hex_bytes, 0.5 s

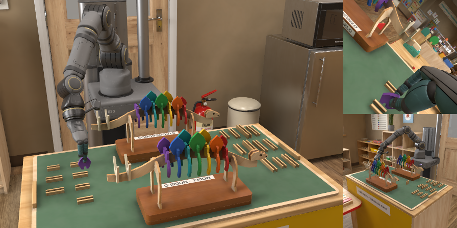R -257 547 959, 0 100 0, 32 0 -95, 0, tips 13 32 105, 13 46 106, 5 37 57. Base. Camera 653, 0 39 92, 100 0 0

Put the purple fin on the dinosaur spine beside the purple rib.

B4B5594638097FE81EFFF800800800800800800800800800800800800
